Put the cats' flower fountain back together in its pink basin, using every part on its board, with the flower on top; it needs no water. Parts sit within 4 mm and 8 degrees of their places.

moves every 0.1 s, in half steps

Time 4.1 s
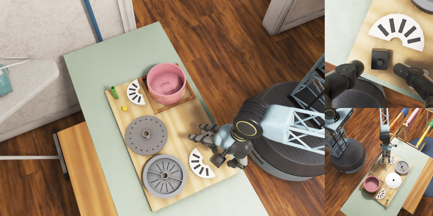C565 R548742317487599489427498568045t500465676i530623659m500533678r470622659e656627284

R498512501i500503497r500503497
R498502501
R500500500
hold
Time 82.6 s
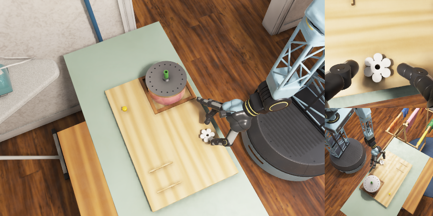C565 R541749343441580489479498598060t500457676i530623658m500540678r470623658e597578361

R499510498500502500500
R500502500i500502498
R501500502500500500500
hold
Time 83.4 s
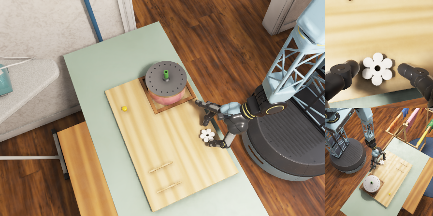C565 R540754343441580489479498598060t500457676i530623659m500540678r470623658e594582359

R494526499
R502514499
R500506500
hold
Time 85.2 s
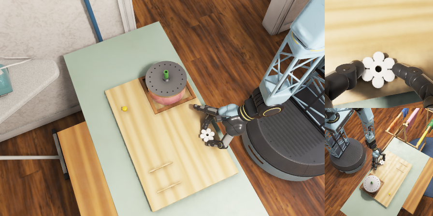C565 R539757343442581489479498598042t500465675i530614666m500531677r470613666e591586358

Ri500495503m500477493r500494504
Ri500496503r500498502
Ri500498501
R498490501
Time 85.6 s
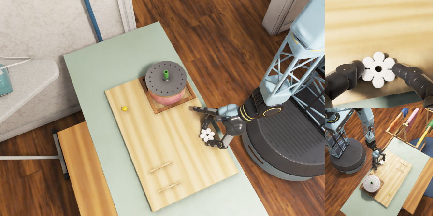C565 R539757343442581489479498598042t500466676i530608671m500531677r470609670e591586358

R496472505r500499501
R488454519499504503500i500497502r500496502
R475442539499508506500i500495503r500497502
R462438559498510508500
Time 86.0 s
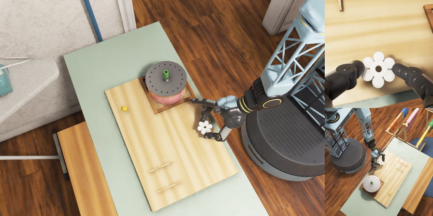C565 R535747349439579491483498599042t500466676i530604672m500531677r470606671e595579362

R450438574499514510500r500497502
R443440583499516513500i500498501r500499501
R442442584499518513500
R441444587499518513500i500498501r500501499e514476534
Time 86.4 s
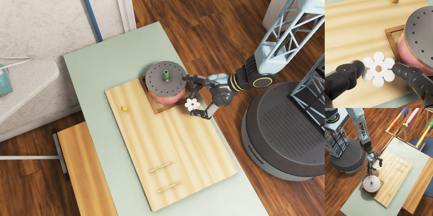C565 R523733367432573498495499600042t500466676i530602673m500531677r470605672e599571373

R440446585501518513500i500498501r500503498
R440450585501518513500
R439452588501518513500i500498501r500499500
R443460585501516513500r500499500
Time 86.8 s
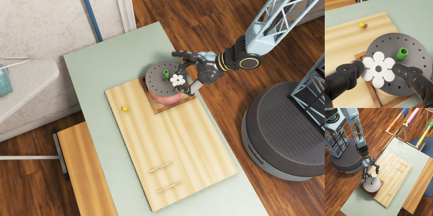C565 R509722387426566508509498600042t500466676i530600674m500531677r470605672e600567380

R448470575502512511500r500498501
R461490558501508506500i500498500r500495502
R475510535
R489518516i500498501r500495502
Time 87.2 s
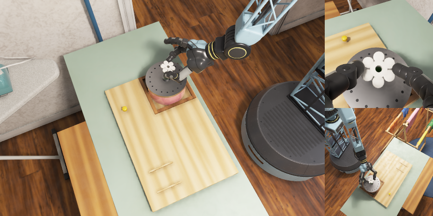C565 R502722398424564512513498599042t500466676i530598675m500531677r470600674e598569386

R495512503i500497501r500494503
R500504500
hold
hold
hold
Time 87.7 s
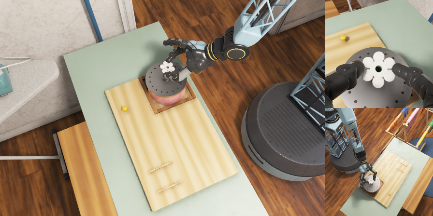C565 R502723398424564512513498599042t500466676i530595676m500531677r470595676e596570386

R500506500
R500510500
R500510500497500499500
R500508500
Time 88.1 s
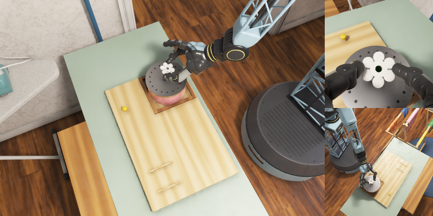C565 R502725398424564511513499599042t500466676i530595676m500531677r470595676e595571387

R500506500500500500500
R499504498
R497502499
R495500503499500498500
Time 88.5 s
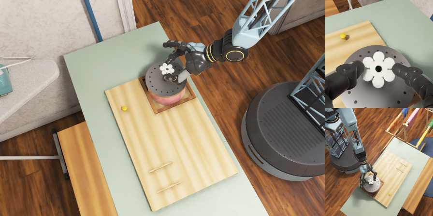C565 R501725398424564511513498599042t500466676i530595676m500531677r470595676e594572387

R492500503498500489500
R491498501499500479500
R493498500499500475500
R494500499497500473500
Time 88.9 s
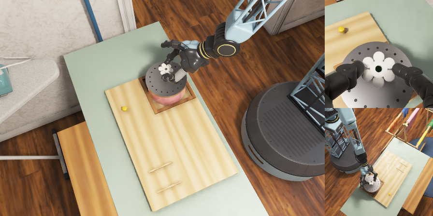C565 R500726398434574510513498599042t500466676i530595676m500531677r470595676e596570387

R496502500498500478500
R498502501498500485500
hold
R498500501501500497500
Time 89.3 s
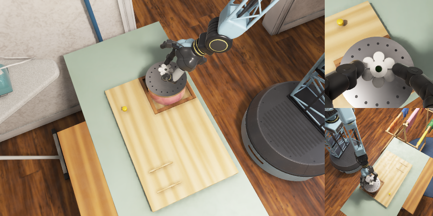C565 R500726398441580509513498599042t500466676i530595676m500531677r470595676e597569387

R500500500
hold
hold
R500502500
R500508500
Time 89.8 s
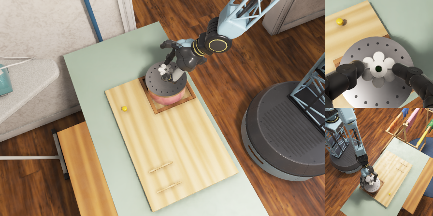C565 R500726398442581509513498599042t500466676i530595676m500531677r470595676e597569386

R500508500
R502506499
R502504499
hold
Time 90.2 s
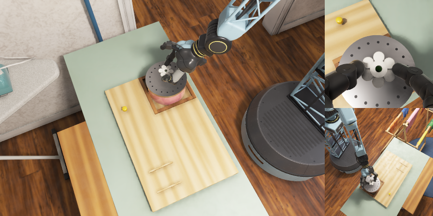C565 R500728398442581509513498599042t500466676i530595676m500531677r470595676e596570386

hold
hold
Rt500508498m500488497
Rt500501500m500499500
Rt500499500m500501500
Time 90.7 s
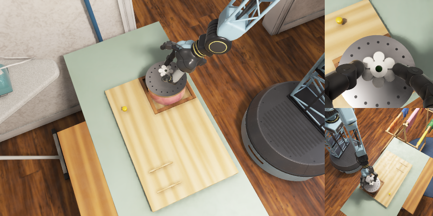C565 R500728398441581509513498599044t500465676i530595676m500533678r470595676e596570386

hold
Rt500499500
Rt500499500m500500499
Rt500495500i500502499m500505500r500502499
Rt500493500i500514492m500507500r500515492
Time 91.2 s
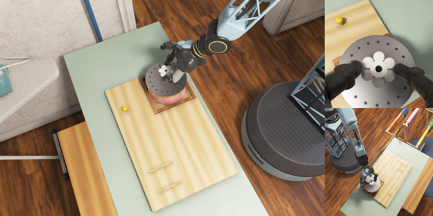C565 R500728398442581509513498599050t500462676i530596675m500535678r470596676e596570386

Ri500520489r500522487
Rt500497500i500518490r500521486
Ri500513491r500514490
Ri500510492r500509493
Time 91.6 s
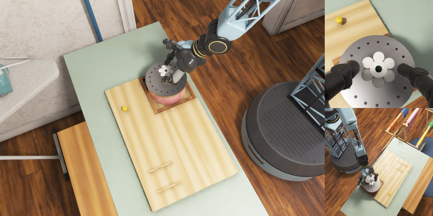C565 R500728398442581509513498599058t500458676i530617663m500540678r470621660e596570386

Ri500508493r500505496
Rr500502498
Ri500503498r500501499
R502490499r500501499
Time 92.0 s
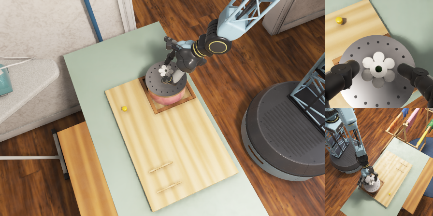C565 R500728398442581509513498599058t500458676i530625657m500540678r470622659e596570386

R506474499r500503497
R504462495
R492460486
R467472474499498498500
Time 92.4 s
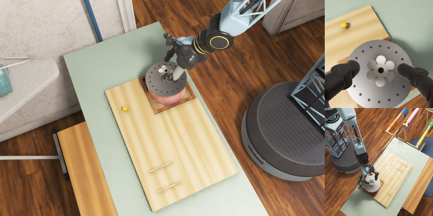C565 R499720396441581509513498599059t500458676i530625657m500540678r470622659e601566385

R443490462500494496500
R425508455500492496500
R412522449500492496500
R409534449500490496500
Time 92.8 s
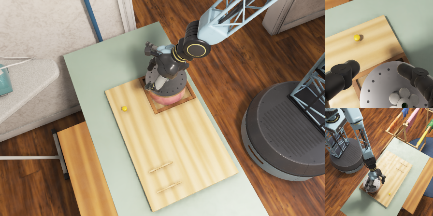C565 R482723386444583505507498600059t500458676i530625657m500540678r470622659e595573379

R412546449500490496500
R419558454499490498500
R427570458499490498500
R438576468499492498500
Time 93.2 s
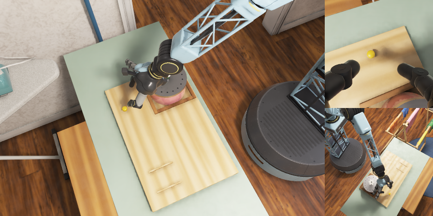C565 R466735377447585502500498600059t500458676i530625657m500540678r470622659e582590375

R453574478499494498500
R469562484499496498500
R481546493
R491530496
